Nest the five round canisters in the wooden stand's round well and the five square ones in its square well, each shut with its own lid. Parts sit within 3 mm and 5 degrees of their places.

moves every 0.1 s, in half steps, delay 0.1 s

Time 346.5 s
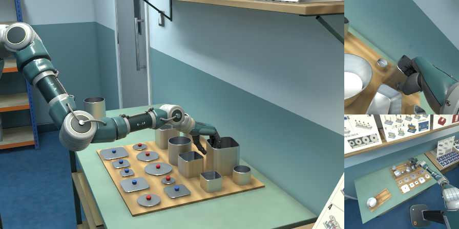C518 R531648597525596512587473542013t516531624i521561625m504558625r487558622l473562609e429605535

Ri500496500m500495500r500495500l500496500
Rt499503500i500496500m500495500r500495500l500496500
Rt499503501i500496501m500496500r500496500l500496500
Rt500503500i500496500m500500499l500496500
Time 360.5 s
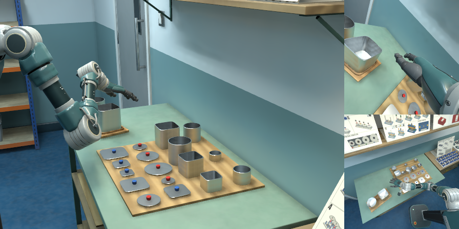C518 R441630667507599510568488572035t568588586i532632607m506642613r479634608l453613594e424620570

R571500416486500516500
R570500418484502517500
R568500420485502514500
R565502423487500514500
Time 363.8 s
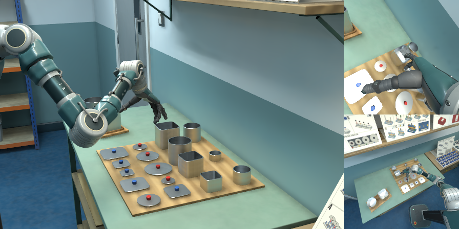C518 R472631631482598488567521571096t583482598i532633607m504602629r479634608l461569609e434608547

R565504423490500511500t489494504m500497499l503491498
R563506424490500511500t488494505m500496499l502492497
R557510432492500508500t486496506m500496499l501492497
R541514450493500504500t487496504m500496499l501492497
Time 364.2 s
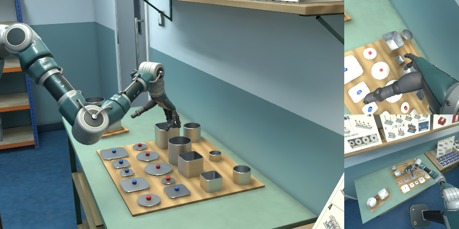C518 R485632615474595481565532569096t571476604i532633607m504598628r479634608l464557607e437603543

R525516469494500502500t487492502m500496499l501493496
R509512485t486495503m500496499l501493496
R501506496500500500500t484496503m500497499l500493496
Rt485494501l500493496
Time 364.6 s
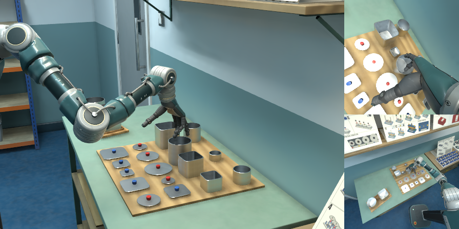C518 R492635607472593478564536568096t555477613i532633607m504593626r479634608l469551603e438601541

Rt486495500l500493495
Rt486498501l500493495
Rt485500501l500493495
Rt483501502l499493495
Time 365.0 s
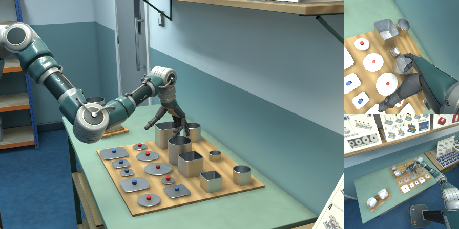C518 R492635607472593478564536568096t536471614i532633607m504591626r479634608l473547599e437601541

Rt485501501l499493495
Rl499493495
Rl499494494
Rl499494494
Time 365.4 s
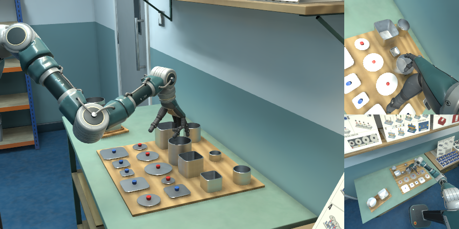C518 R492635607472593478564536568096t517473617i532633607m504591626r479634608l476545595e437601541

R498500501l499494494
R496508499l498494494
R496520499499502498500l496494494
R495534497l495494493
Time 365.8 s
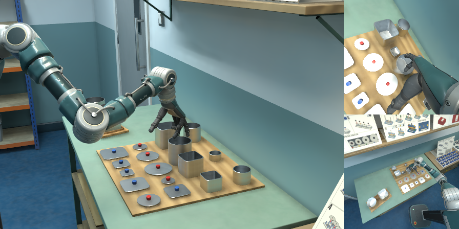C518 R492636607472593478564536568096t516472616i532633607m504591626r479634608l478538587e437602541

R496542499l495494493
R499536502l496495493
R501526504500500500500l496496492
R501512504l497496492
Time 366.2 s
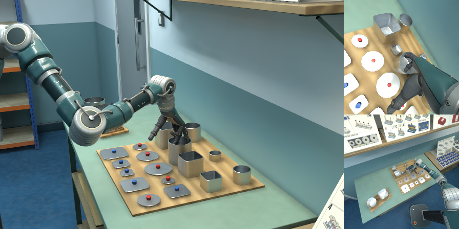C518 R492644606472593478565535568096t516472616i532633607m504591626r479634608l477531577e435604541

R501502504l497497493
Rl497499494
hold
Rl498501497
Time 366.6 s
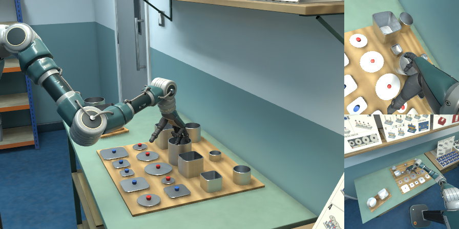C518 R492645607472593478565536567096t516472616i532633607m504591626r479634608l476527567e435604542

Rl498501497
Rm500495500l498501497
Rm500490500l498502497
Rm499494502l498502498
Rm500488498l498502498
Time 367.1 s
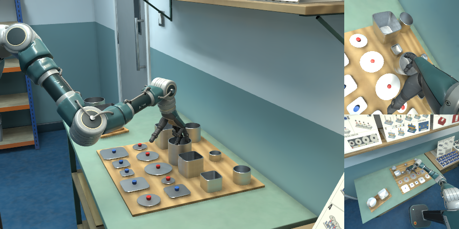C518 R492645607472593478565535567096t516472616i532633607m504586626r479634608l474529561e435604542

Rm500488498l498502498
Rl498502498
Rm500494500l499502498
Ri501501499m500497500l499502498
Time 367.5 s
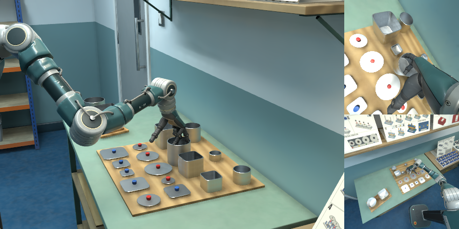C518 R492645607472593478565535567096t516472616i532632608m503577625r479634608l473532558e435604542

Ri502501499r499501499l499502498
Rl499502498
Rr498501499l499502498
hold
Rm500498500r498500500
Ri501501500m501489498r499500500
Rm500493501
Ri501501499m500494501
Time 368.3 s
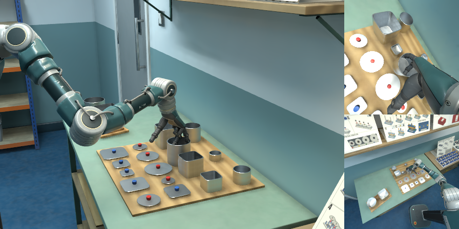C518 R492645607472593478565535567096t516472616i532632608m504576626r479633609l472536554e435604542

Ri502502497m500496501r498502498
Ri502503497
hold
Rm500496499
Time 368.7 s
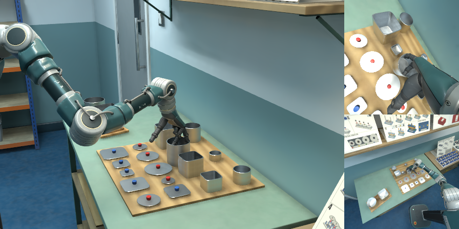C518 R492645607472593478565535568096t516472616i531631609m504575628r479632610l472536554e435604542

Ri502502498
hold
Rr499503498
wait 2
Ri501502498m500490498r499502498
Rm500491499
hold
Ri501503498m500493499r498503497
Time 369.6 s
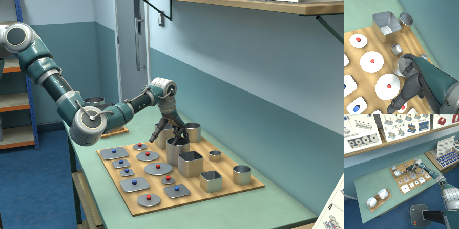C518 R492645607472593478565535568096t516472616i531631609m503573627r480632610l472536554e435604542

hold
Rr498504497
hold
Rm501494499
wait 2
R498492499
R498482499i502502498r499504497
R498476501m500494499
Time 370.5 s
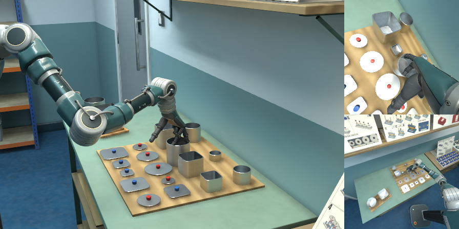C518 R492645607472593478565536567096t516472616i531631608m504574628r480631610l472536554e435604541

R499476502
R499482502
Ri501502498r498503497
R498496501
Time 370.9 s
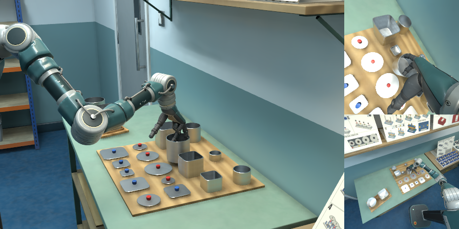C518 R492641607472593478565536567096t516472616i531631608m504574628r481632610l472536554e436603541

hold
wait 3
R496496501r499504497
hold
hold
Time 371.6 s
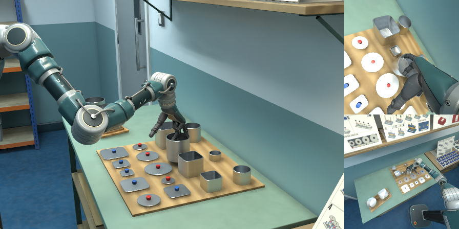C518 R492640607472593478565536567096t516472616i531631608m504574628r481632610l472536554e436603541

hold
R498484501
R499466502500498500500
R497444511
R491430523500496500500
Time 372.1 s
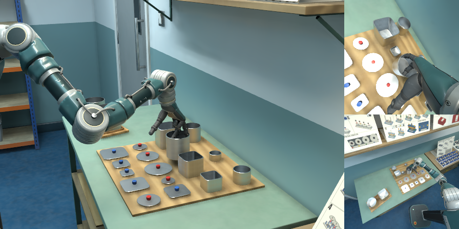C518 R492637607472593477564536568096t516472616i531631608m504574628r481632610l472536554e437602542

R486424549500494500500r499504496
R482428573500494500500
R476448593500492500500e549468553
R473468604500492500500
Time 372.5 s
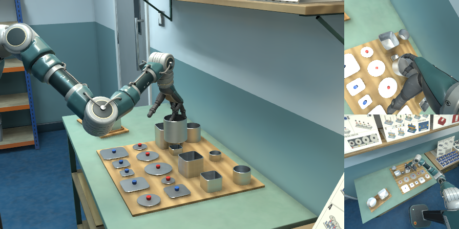C518 R490622617472593476562536570096t516472616i531631608m504574628r481632610l472536554e445597548

R470484609500492500500i500503498r499504497
R470490609502492499500
R468492609502490499500
R469492611502490499500i501502498
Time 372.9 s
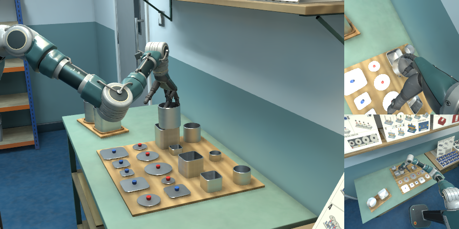C518 R484618640473593474557537573096t516472616i531632608m504574628r481632610l472536554e454590562

R469492611502490499500
R466494610502492499500
R463494607504490499500
R457492606504490499500
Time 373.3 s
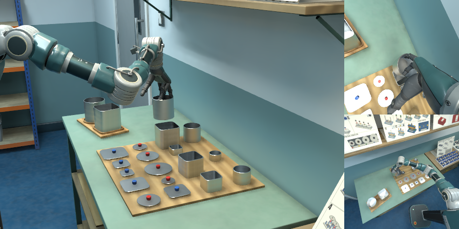C518 R478617664475592471551538577096t516472616i531632608m504574628r481632610l472536554e459582580

R450492604502490499500
R442492604502488499500i502502499
R434490598502488499500
R429490593502490499500
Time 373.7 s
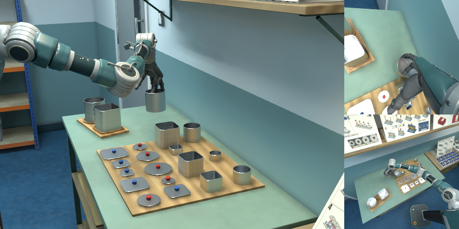C518 R469616686477592469545538581096t516472616i531632608m504574628r481632610l472536554e454583602

R423490584502490499500r498504497
R417490577502490499500
R410490569501490498500
R404492560501490498500
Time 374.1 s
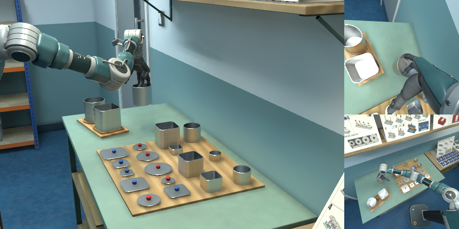C518 R453615705479592467539538584096t516472616i531632609m504574628r481632610l472536554e444582621

R397492549502490499500
R393490542502490499500r498503497
R391490534502492499500
R388490531502492499500
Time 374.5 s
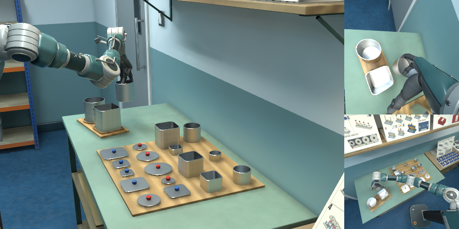C518 R432614717482592466532538587096t516472616i531632609m504574628r481632610l472536554e433582633

R388492531502492499500
R392494530500494500500
R404498527501494502500
R419504521
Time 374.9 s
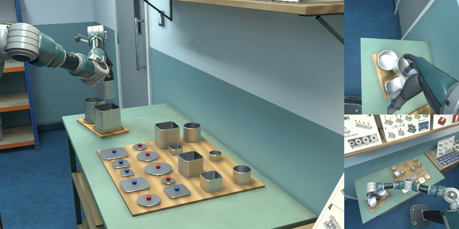C518 R409613724484592465528538588096t516472616i531632609m504574628r481632610l472536554e421583641

R444508515502498499500
R465510507502498499500
R482508503
R493504498
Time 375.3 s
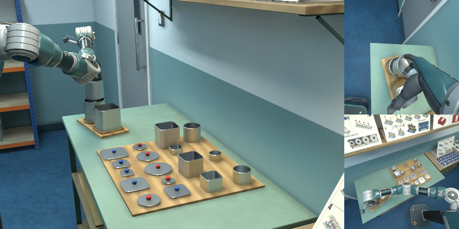C518 R396614728484592465525538589096t516472616i531632609m504574628r481632610l472536554e413582645

hold
hold
R498498499
Rr497503497
hold
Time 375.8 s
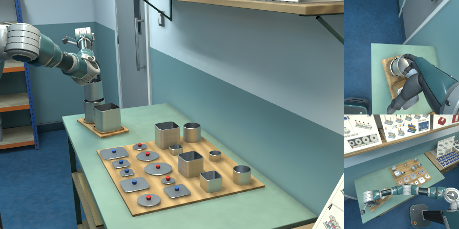C518 R395615728484592465525538589096t516472616i531632609m504574628r481632610l472536554e413583645

hold
R499504496r498504497
R500512494503500503500
R502526493
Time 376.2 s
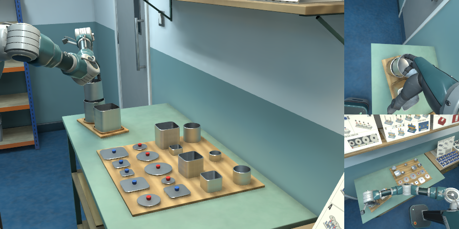C518 R395616729484592465525538589096t516472616i531632609m504574628r481632610l472536554e413583645

R501536496502500501500
R497544497
R495546497
R497546497
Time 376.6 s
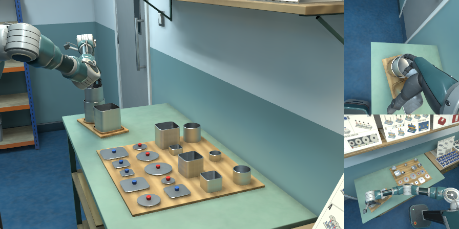C518 R396623728482593467524537590096t516472616i531632609m504574628r481632610l472536554e413587642

R499546498
R499544498
R499546496
R497542497
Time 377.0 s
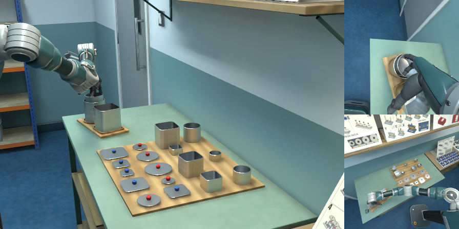C518 R396634728482592466524537590096t516472616i531632609m504574628r481632610l472536554e412590641

R497538497
R498530499
R498520499
R498508499
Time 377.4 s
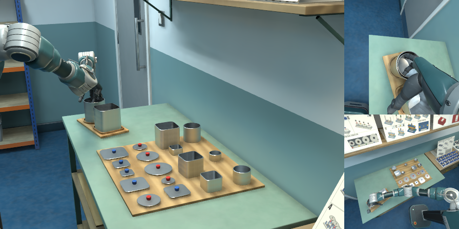C518 R396643728482592466524537590096t516472616i531632609m504574628r481632610l472536554e410592640

R499504496
hold
hold
Ri499501499m500496499r500501499
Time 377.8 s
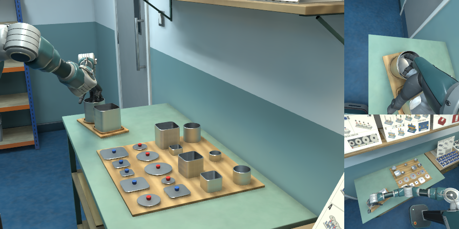C518 R396644728483593467524536590096t516472616i531632609m504574628r481632610l472536554e410593640

Ri491496503m500511501r507490506
Rm500512501
Rm500512501
Rm500507499r501497502
Rm500506498
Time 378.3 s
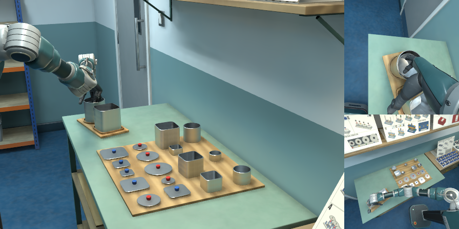C518 R396644728483593467524537590096t516472616i522628611m503585629r487623615l472536554e410593640

Rm500506497
Rm500503498
hold
hold
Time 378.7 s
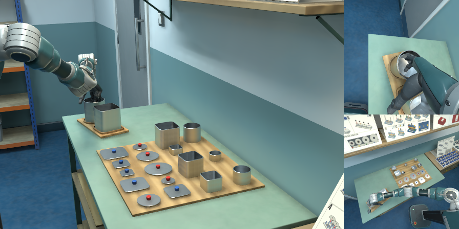C518 R396644728483593467524537590096t516472616i522628611m504591626r487622616l472536554e410593640

Rm501500499
hold
R498498494
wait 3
R496490491t520515506i504484508m501513504r495483506l501498514
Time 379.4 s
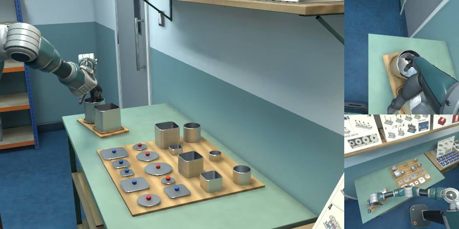C518 R396644728483593467524537590096t516472616i522628611m504591625r487622616l472536554e411593639

R494480485t551553502i507488506m501531500r494494502l498515544
R495460489t557591482i508503498m501542491r493510494l489560547
R497444495t533596466i506516490m501535485r496522488l479573527e512482505
R498434499t505567469m500521488r498517490l478555500e513474511
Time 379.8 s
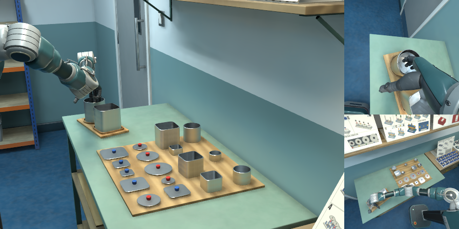C518 R395640726483593467524537590086t565518619i529618617m505621625r481616618l474552598e412594638

R499438496t492533483r499508495l492523491
R497450497t495511494i501502498l497511493
R497468497t497505497
R498480499
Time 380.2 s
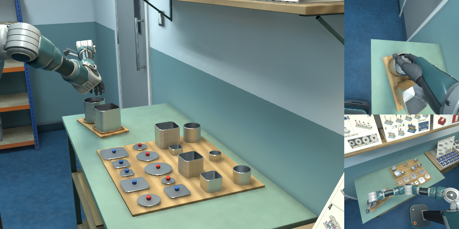C518 R395628726483593467524536590037t571585588i532633608m505642613r479634608l454609597e415590640

R498486499
hold
hold
R499498498
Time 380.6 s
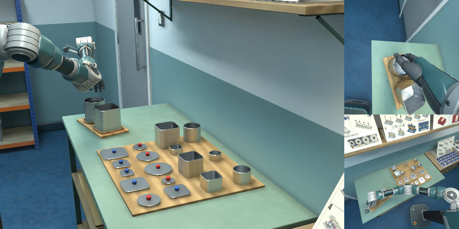C518 R395625726483593467524537590035t569588586i532633607m505642613r479634608l454613594e415589640

hold
Rt503491505m499497502l508498503
Rt500493504m498488508
Rt500493503l508498503
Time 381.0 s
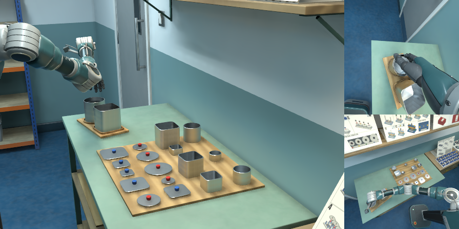C518 R396625726483593467524537590037t570584589i532633607m505640615r479634608l458612596e415588640

Rt514477507m499488507l500491506
Rt517474507m500487506l495489506
Rt516473506m500487506l495489506
Rt511470503m500487505l496489505
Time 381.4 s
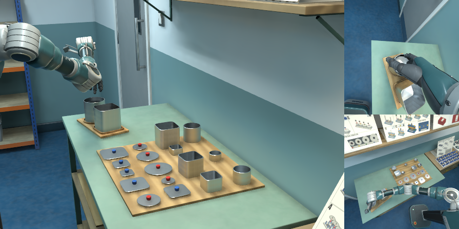C518 R396625726483593467524537590052t583561596i532633607m504623624r479634608l459602602e415588640

Rt509469502m500488504l497488504
Rt507470500l498489504
R497498497t504472499m500494501l501489503
Rt497473501m500496500l503490503
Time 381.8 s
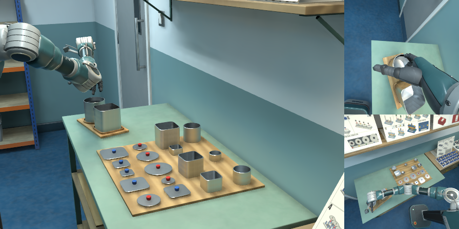C518 R395625726483593467524537590080t594526599i532633607m504610629r479634608l455589608e415588640

Rt494474501m500497500l503490502
Rt493476500m500496500l503490502
Rt500484495m500503498l505501500
Rt495480495m500497499l505491501
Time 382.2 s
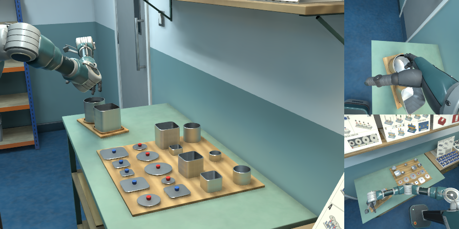C518 R395625726483593467524537590096t589495599i532633607m504605629r479634608l459576611e415589640

Rt494483497m500496500l502489500
Rt491487500m500493500l501489500
Rt490493504m500495500l503491499
Rt487495506m500496499l502491498
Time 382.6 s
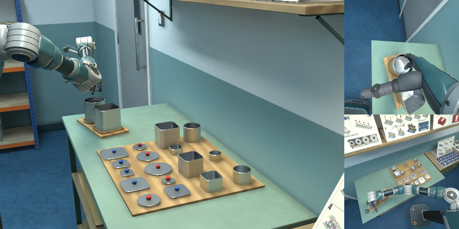C518 R395625726483593467524537590096t582477596i532633607m504600628r479634608l462566611e415589640

Rt483496509m500496499l502491498
Rt484497508m500496499l501492497
Rt484498507m500496499l501492497
Rt486499505m500496499l501492497
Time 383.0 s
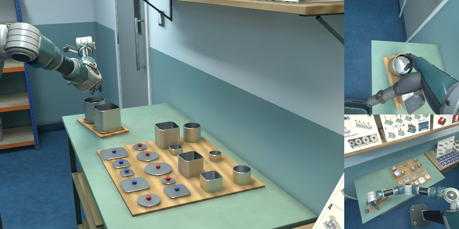C518 R395625726483593467524537590096t563472606i532633607m504595627r479634608l465556608e415589640

Rt486499505m500496499l501492496
Rt483499505m500497499l501492496
Rt482499504l500492496
R499498496t484496501l500492496
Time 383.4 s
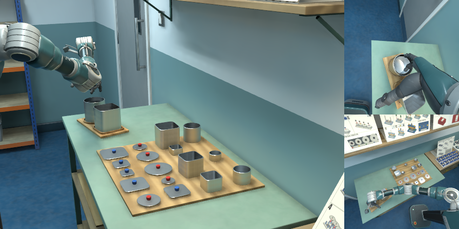C518 R395625726483593467524537590096t544475615i532633607m504591626r479634608l470550604e415589640

R509490487t485496499l500493495
R523482476t486498500l500493495
R542484456502502499500t488498499l499493495
R561494439504502499500t490499499l499493495
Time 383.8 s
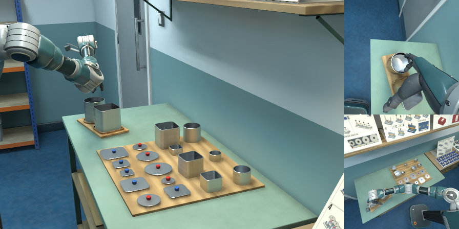C518 R399623723483593467524536590096t525474617i532633607m504590626r479634608l474546600e417589639

R573502430504502499500t493498499l499493495
R576508427501502498500l499493495
R576512425501504498500l499493494
R576512425503504497500l499493494
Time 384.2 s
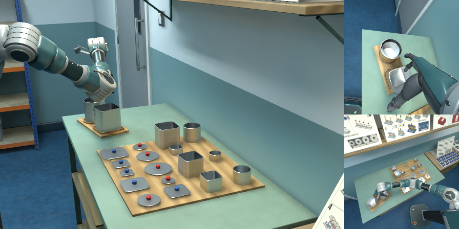C518 R415624708484594470527534590096t516476618i532633607m504590626r479634608l477544596e431594625

R576510425503504497500l498493494
R576512427503504497500l496493494
R576512427503504497500l495493493
R576512425503504497500l495494493
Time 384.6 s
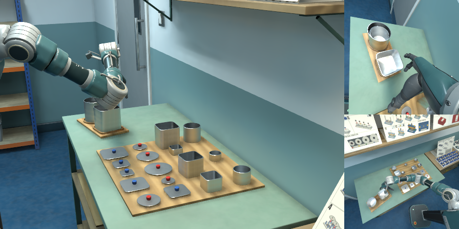C518 R432626692485595474530530590096t516475618i532633607m504590626r479634608l479534586e443596607

R576512425503504497500l496494492
R576512425503502497500l496495492
R576512425503502497500l496497493
R576512425503504497500l497499495
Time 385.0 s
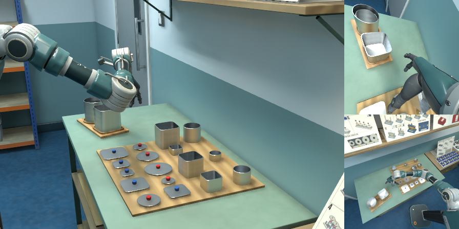C518 R449629676486596477533527591096t516474617i532633607m504590626r479634608l477526575e453592587

R576512427503504497500l497500496
R576512425503504497500l497500497
R576514425501504498500l497501497
R576516425501504498500l497501497
